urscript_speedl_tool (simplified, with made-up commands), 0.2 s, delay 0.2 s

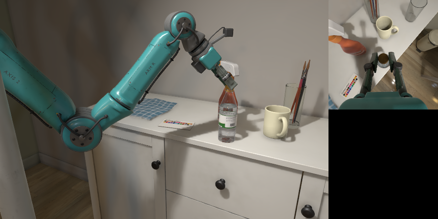R 195 190 771, 66 74 14, 21 0 -98, 27. Camera 388, -1 33 94, 100 3 0

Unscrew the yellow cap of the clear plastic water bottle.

speedl(in_tool([0.000, -0.001, 0.000, 0.45, 0.01, -0.50]), a=5)
rq_move(255)
